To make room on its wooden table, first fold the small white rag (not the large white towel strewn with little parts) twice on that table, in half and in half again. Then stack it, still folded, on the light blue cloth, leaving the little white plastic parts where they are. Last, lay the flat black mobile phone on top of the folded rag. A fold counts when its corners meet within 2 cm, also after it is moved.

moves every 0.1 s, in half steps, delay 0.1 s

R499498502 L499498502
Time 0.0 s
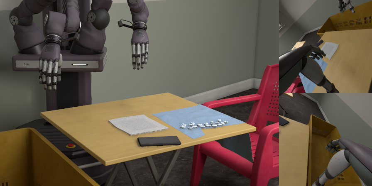C515 R420609687500600500500500400114t515476637i521609641m504609641r487610636l472611618e411516796 L496605763500600500500500600114t515524637i521391641m504391641r487390636l472389618e474479839

R499502502 L499504502
R499516502e500518500 L499516502e501518498
R497534501e500536500 L497534501e500536500
R497552501e501552498 L497550501e503550499
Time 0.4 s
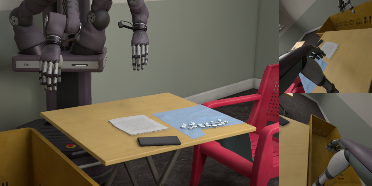C515 R420611687499600500500500400114t515476637i521609641m504609641r487610636l472611618e412517796 L496607763500600500500500600114t515524637i521391641m504391641r487390636l472389618e474479839

R497558501e502556496 L499558502e510554494
R499556502e502554496 L499556502e510552494
R499550502e501550498 L499550502e504550497
R499546502e500550500 L499546502e500548500
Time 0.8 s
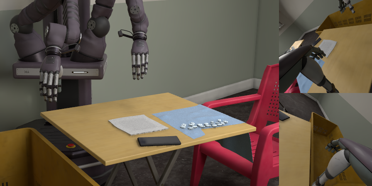C515 R420622687499600500500500400114t515476637i521609641m504609641r487610636l472611618e412527796 L496617763500600500500500600114t515524637i521391641m504391641r487390636l472389618e476489838

R497540501e499548502 L499542502e495548504
R499530502e498542504 L499530502e487542507
hold
R499502502
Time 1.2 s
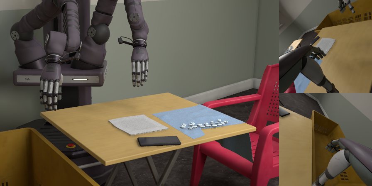C515 R420629687499600500500500400114t515476637i521609641m504609641r487610636l472611618e412535796 L496625763500600500500500600114t515524637i521391641m504391641r487390636l472389618e475498839

hold
hold
hold
hold
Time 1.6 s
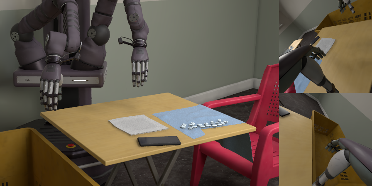C515 R420629687499600500500500400114t515476637i521609641m504609641r487610636l472611618e411536796 L496625763500600500500500600114t515524637i521391641m504391641r487390636l472389618e474499839

hold
Li499500500m500512500r500504500
Li497500500m500543490r500528498l499516506
Li495500500m501564465r502567474l500554503
Li495500500m502554451r503568446l504576473
Lm502527455r503540441l506556443
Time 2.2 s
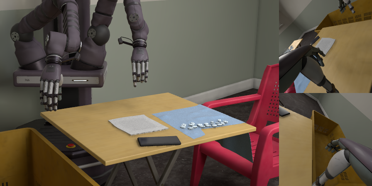C515 R420629687499600500500500400114t515476637i521609641m504609641r487610636l472611618e411536796 L496625763500600500500500600089t515525637i517391641m505449616r489445621l471431624e474499839

Li499500500l505521449
Lm501501490r501501488l502500476
Lm500501496r500500496l502500493
Lr500500498l501499495
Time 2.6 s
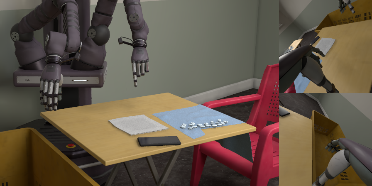C515 R420629687499600500500500400114t515476637i521609641m504609641r487610636l472611618e411536796 L496625763500600500500500600082t515525637i515391641m507464581r491468572l477469567e474499839

Ri499500500m500488500r500496500
Ri497500500m500461490r500472498l499484506
Ri495500500m501434462r502433474l500446503
Ri495500500m502444445r503432446l504424473
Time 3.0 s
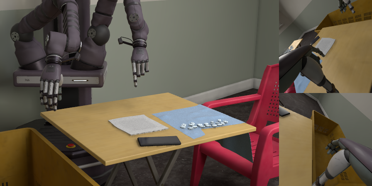C515 R420629687499600500500500400103t515476637i519609641m504578634r488588635l471599623e411536796 L496625763500600500500500600082t515525637i515391641m506465580r491468570l478468563e474499839

Rm502472455r503460441l506444443
Rl505479449
Rm501499493r501499488l502500476
Rr500500496l502500493
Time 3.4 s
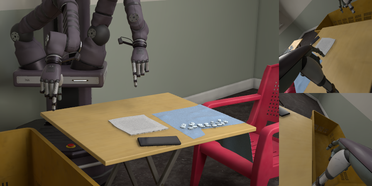C515 R420629687499600500500500400082t515475637i515609641m506536582r491532572l477530569e411536796 L496625763500600500500500600082t515525637i515391641m506465580r491468570l478468563e474499839

R506498501501498498500t500507502i500492500r500500498l501501495 L501500494499498502500t500493502i500508500
R530498500501492494500t500511502i500488500 L507502470498492504500t500489502i500512500
R556498501501486489500t500514502i500488500 L517502443498486508500t500486502i500512500
R577498500503482486500t500512501i500488500 L523504424496482512500t500488501i500512500
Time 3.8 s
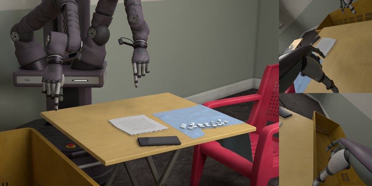C515 R423629687502600501503501400069t515483639i515599641m507535580r491532570l478531563e411536795 L497625760498600500497500600069t515517639i515401641m506465580r491468570l478468563e475499838

R589496500504480484500i500488500 L527504415497480514500i500512500
R591496499504480484500i500488500 L528504409495478513500i500512500
R593496500502478483500t500505498i500488500 L526502405495478513500t500495498i500512500
R592498502502478483500t500509499i500495500 L524504404495478513500t500491499i500505500
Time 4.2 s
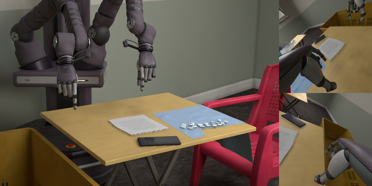C515 R440629687510599504516502401051t515493640i515584641m507535580r491532570l478532563e408536792 L502626744489599497484501599051t515507640i515416641m506465580r491468570l478468563e484503830

R593498500502478483500t500511500i500496500 L525504407495478513500t500489500i500504500
R591498499504478484500t500504500i500493499 L528504409495478513500t500496500i500507499
R591498499505478482500t500498500i500499500 L528504409495478513500t500502500i500501500
R591498499503478481500t500501500i500501500 L528506410495478513500t500499500i500499500
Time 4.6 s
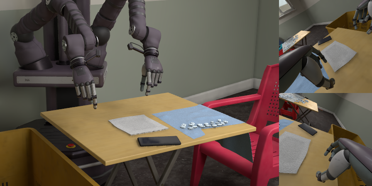C515 R457629687519598508530502405037t515503640i515575640m507535580r491532570l478532563e406540786 L507627727481598493471501596037t515497640i515425640m506465580r491468570l478468563e489508817

R589502500503478481500t500503500 L527508412495478513500t500497500
R582508499503480481500t500504500 L524514417494478515500t500496500
R573518498504482484500t500512500i501486498m500500498r500500498l500500499 L517522425495480513500t501488500i501514498m500500499r500500498l500500499
R564532498t500499500i500499500m500500499r500500499 L507536436496486507500t500501500i500501500r500500499
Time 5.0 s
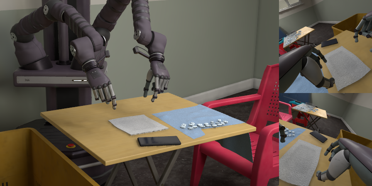C515 R474630687528595514543501410035t515506640i515577640m507535580r491532570l478532563e404548779 L511630710473595488458500591035t515494640i515423640m506465580r491468570l478468563e491514805

R554544497t500498500m500500501r500500501l500500501 L500546445t500502500m500500501r500500501l500500501
R539548498l500500501 L494550460l500500501
R526546498 L493546476
R518538500i500501500 L491536484i500499500
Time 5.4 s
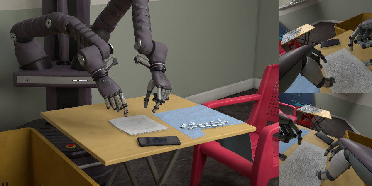C515 R484638686530594516546500411035t515506640i515577640m507535580r491532570l478532563e407561776 L511638700471595485454500589034t515494640i515423640m506465580r491468570l478468563e492522794

R512528499 L492528489
R506514501
R502504501
L499498502
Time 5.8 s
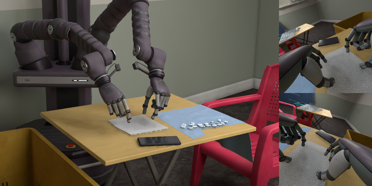C515 R486643686530594516546500411035t515506640i515577640m507535580r491532570l478532563e409568775 L510643698471595485454500589035t515494640i515423640m506465580r491468570l478468563e493526790

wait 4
R496496503 L499496502
R496494503 L499494502
hold
hold
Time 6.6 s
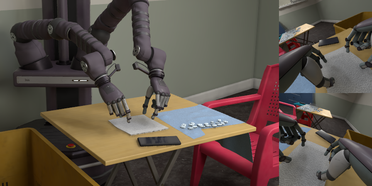C515 R486643686530594516545500411035t515506640i515577640m507535580r491532570l478532563e409568775 L510643699472595485454500589035t515494640i515423640m506465580r491468570l478468563e493526790

hold
R499512502500498500500 L497512501
R500526500 L497524501499500502500
R498534499500498500500 L500532500
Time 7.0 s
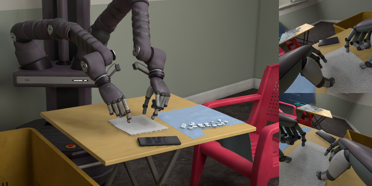C515 R486644686530594516546500411035t515506640i515577640m507535580r491532570l478532563e409568775 L510644699471595485454500589035t515494640i515423640m506465580r491468570l478468563e493526790

R498528499 L502526501
R498514499 L499516502500498500500
R499506502
hold
